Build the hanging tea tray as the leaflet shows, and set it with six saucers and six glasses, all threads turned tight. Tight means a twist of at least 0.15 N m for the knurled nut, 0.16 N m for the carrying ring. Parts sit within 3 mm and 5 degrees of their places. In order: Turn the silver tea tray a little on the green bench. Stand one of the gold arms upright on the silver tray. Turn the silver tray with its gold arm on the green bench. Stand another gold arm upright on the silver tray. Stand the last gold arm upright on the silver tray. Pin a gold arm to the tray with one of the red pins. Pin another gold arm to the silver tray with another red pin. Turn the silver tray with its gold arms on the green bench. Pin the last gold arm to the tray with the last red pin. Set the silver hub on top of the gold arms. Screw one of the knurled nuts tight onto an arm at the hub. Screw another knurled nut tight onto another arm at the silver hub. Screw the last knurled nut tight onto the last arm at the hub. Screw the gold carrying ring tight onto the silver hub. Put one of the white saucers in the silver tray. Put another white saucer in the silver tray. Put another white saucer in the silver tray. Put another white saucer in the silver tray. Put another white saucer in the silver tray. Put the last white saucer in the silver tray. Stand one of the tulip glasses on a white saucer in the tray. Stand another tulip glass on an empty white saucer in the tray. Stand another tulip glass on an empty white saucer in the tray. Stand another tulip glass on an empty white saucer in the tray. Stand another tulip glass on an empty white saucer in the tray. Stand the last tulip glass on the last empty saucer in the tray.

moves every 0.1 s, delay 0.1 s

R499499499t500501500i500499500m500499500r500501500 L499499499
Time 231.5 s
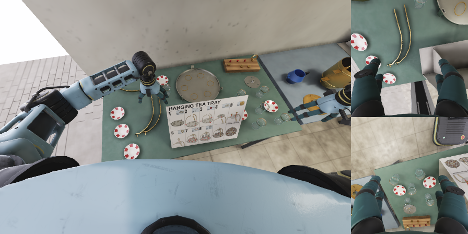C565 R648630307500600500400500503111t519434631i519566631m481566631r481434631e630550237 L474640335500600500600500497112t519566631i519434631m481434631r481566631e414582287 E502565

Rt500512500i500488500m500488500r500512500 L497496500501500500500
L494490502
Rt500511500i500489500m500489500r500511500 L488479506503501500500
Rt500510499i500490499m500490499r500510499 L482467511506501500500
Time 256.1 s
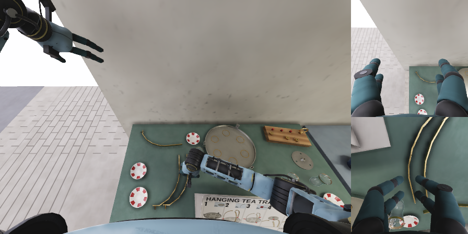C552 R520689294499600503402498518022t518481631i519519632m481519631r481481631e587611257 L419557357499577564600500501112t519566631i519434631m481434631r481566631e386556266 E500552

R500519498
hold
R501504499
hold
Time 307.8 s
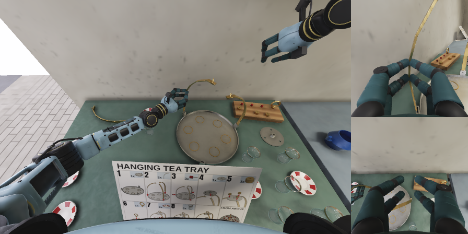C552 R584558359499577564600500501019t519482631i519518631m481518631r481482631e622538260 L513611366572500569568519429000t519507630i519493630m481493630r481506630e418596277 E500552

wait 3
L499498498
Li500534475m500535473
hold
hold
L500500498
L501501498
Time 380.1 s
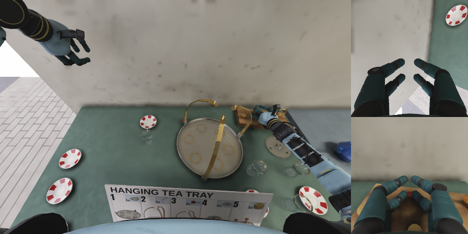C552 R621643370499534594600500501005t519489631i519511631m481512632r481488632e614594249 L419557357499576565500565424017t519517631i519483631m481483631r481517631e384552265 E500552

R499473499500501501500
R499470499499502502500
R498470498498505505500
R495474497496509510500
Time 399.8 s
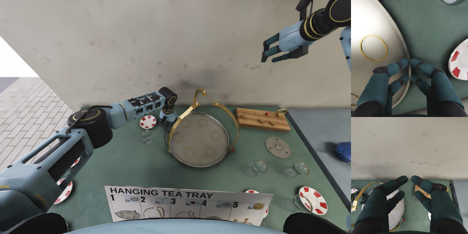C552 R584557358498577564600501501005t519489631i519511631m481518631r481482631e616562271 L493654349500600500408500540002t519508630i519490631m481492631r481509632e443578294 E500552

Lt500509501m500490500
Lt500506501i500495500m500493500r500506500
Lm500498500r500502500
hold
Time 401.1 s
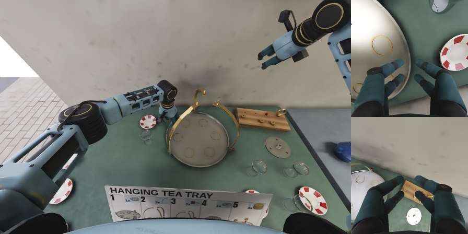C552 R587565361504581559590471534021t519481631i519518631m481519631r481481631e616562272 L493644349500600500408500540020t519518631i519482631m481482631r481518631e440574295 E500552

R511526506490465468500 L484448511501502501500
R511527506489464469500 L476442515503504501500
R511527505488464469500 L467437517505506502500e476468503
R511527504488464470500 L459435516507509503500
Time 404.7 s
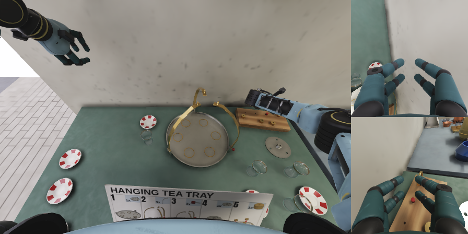C552 R636631368583548530530508405021t519481631i519519631m481519631r481481631e602568284 L419557357499577564499436577020t519518631i519482631m481482631r481518631e383545262 E500552

R502519499495496496500
R501515499
hold
R500504498
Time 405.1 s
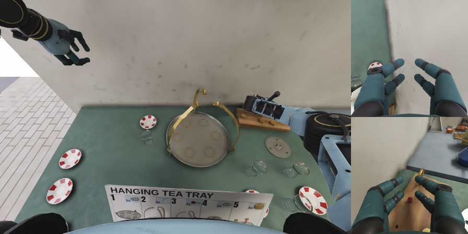C552 R637637368584545531535500406021t519481631i519519631m481519631r481481631e598572286 L419557357499577564499436577020t519518631i519482631m481482631r481518631e383545261 E500552

hold
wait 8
R501499499 L501499498
hold
hold
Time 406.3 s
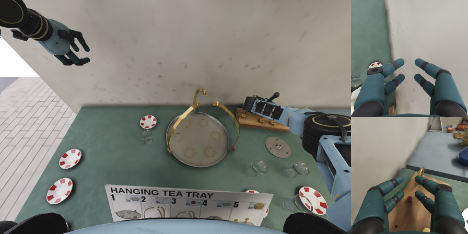C552 R637638368584545531535500406021t519481631i519519631m481519631r481481631e598573286 L419557357499577564499436577020t519518631i519482631m481482631r481518631e383545261 E500552

hold
R500501499
R500504499500499500500
R500507499
R500509499
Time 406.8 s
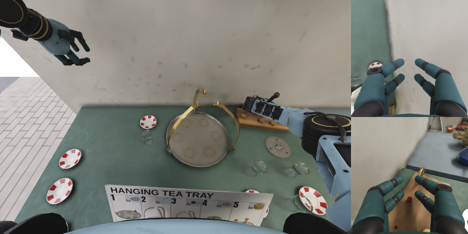C552 R637639368584545531535500406021t519481631i519519631m481519631r481481631e598573286 L419557357499577564499436577020t519518631i519482631m481482631r481518631e383545261 E500552

R500511499
R501511498
R500510498
R500508499
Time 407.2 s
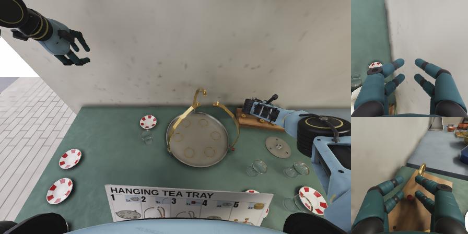C552 R637642368583545531535500406021t519481631i519519631m481519631r481481631e595575286 L419557357499577564499436577020t519518631i519482631m481482631r481518631e383545261 E500552

R500506498
hold
R500502499
R500500499
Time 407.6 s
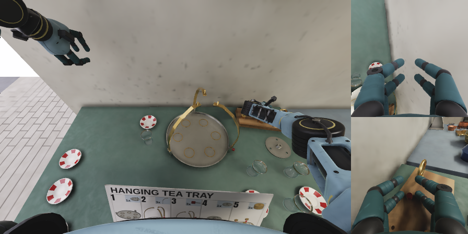C552 R637644368583545531535500406021t519481631i519519631m481519631r481481631e594577286 L419557357499577564499436577020t519518631i519482631m481482631r481518631e383545261 E500552

hold
hold
Rt500508500i500492500m500497500r500509500
Rm500492500
Rm500493501r500509499
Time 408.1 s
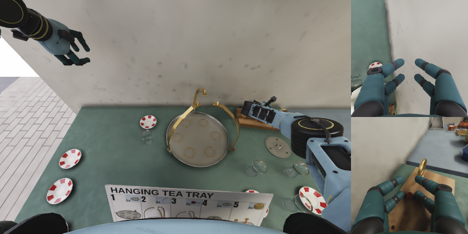C552 R637645368583545531535500406019t519482631i519518631m481519631r481482631e593577287 L419557357499577564499436577020t519518631i519482631m481482631r481518631e383545261 E500552

Rm500491500r500508499
Rm500490498r500507498
Rm500489497r500511497
Rr500512496
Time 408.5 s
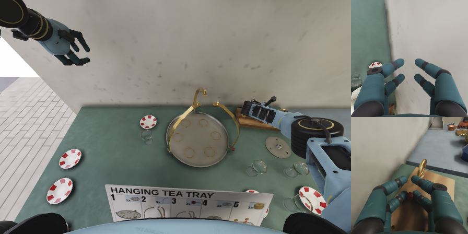C552 R637645368583545531535500406005t519489631i519511631m481513633r481489632e594577287 L419557357499577564499436577020t519518631i519482631m481482631r481518631e383545262 E500552

Rr500513495
Rr500514494
Rr500515493
hold
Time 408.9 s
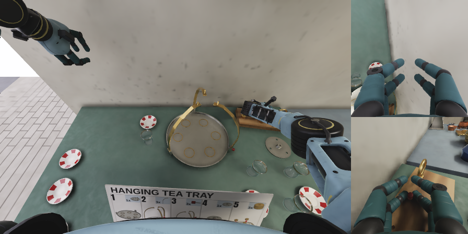C552 R637645368583545531535500406005t519489631i519511631m481513633r481490632e594577287 L419557357499577564499436577020t519518631i519482631m481482631r481518631e383545262 E500552

hold
R500497498
R500493498
R500485498
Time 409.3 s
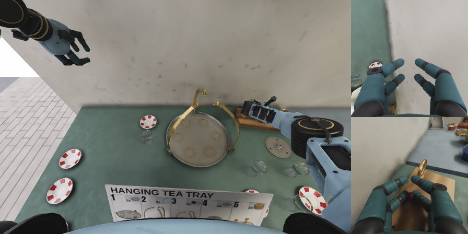C552 R637645368583545531535500406005t519489631i519511631m481513633r481491631e594577287 L419557357499577564499436577020t519518631i519482631m481482631r481518631e383545261 E500552

R500478498
R500470498
R498464498e517477497
R492458498e517472496 L500500499
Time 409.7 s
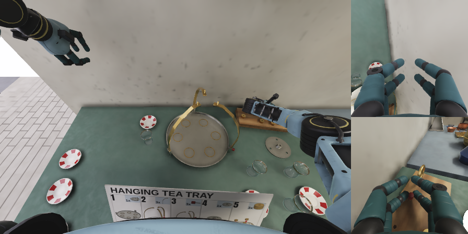C552 R637639368583545532535500406005t519489631i519511631m481514633r481492631e598573285 L419557357499577564499436577020t519518631i519482631m481482631r481518631e383545261 E500552

R485452497
R477445495
R469439494
R463434492r500496502
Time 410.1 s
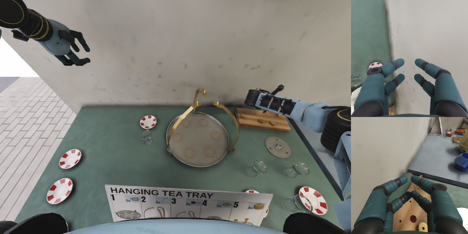C552 R633625367583545532536500407005t519489631i519511631m481510632r481498628e604564283 L419557357499577564499436577020t519518631i519482631m481482631r481518631e383545261 E500552

R461433492
R471450494
hold
R494489498
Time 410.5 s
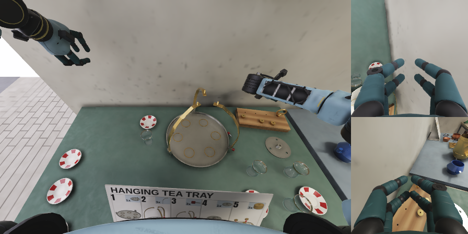C552 R622604365583546532536501407005t519489631i519511631m481507631r481493630e608555282 L419557357499577564499436577020t519518631i519482631m481482631r481518631e383545262 E500552

hold
R499499499
R500499499
Lt500503500i500497500m500497500r500503500
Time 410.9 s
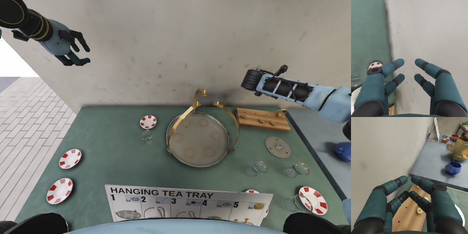C552 R620602365583545532535500406005t519489631i519511631m481506631r481493631e608554282 L419557357499577564499436577020t519518631i519482631m481482631r481518631e383545261 E500552

L504500496
L510502492499500499500
L520505484497500498500
L531508476495500497500
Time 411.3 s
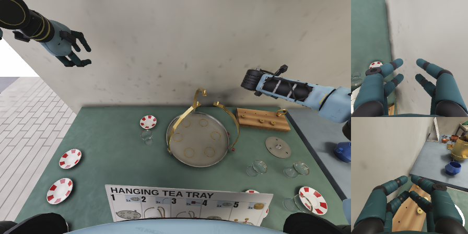C552 R620602365583545531535500406005t519489631i519511631m481506631r481493631e608554282 L421558356500577564499436577025t519521631i519479631m481479631r481521631e383545261 E500552

L543512467493500497500
L553515460492500496500
L559517456491499496500
L562518453490499496500
